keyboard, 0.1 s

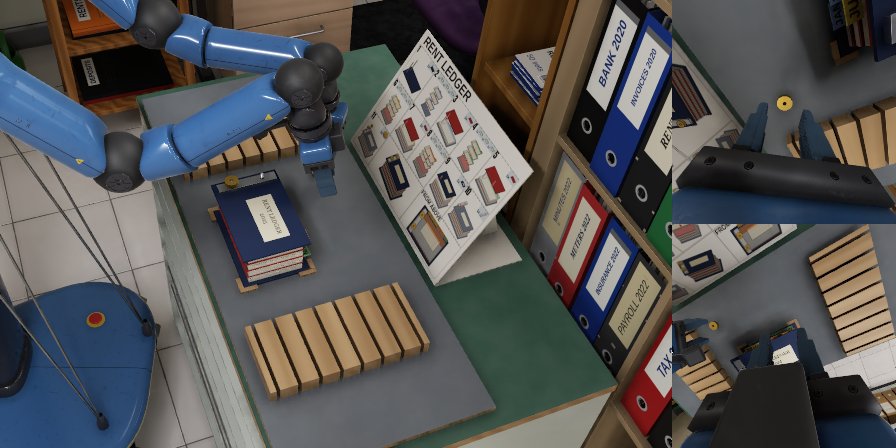R 36 1069 1032, 22 97 3, 9 1 -100, 34. L 26 1221 1258, 0 100 0, -97 1 24, 42. Base. Camera 1309, 4 75 66, 100 -5 0

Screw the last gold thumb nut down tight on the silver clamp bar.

L> f2 w2 q3
